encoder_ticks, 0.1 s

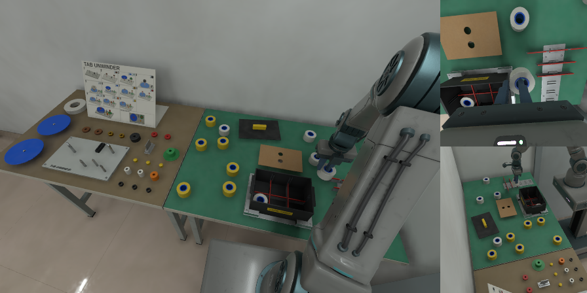R joints 16 26 -4 117 3 36 -19, 478 -147 957, 1 -1 -100, -6 -100 1, 20. Torso joints 563. Base. Camera 0 163 1571, 64 11 -76, 17 -99 0
2227,2345,1998,3380,2083,2461,1837,20,563,0,0,2048

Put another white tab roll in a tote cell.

2197,2268,1997,3492,2077,2430,1867,18,563,0,0,2048
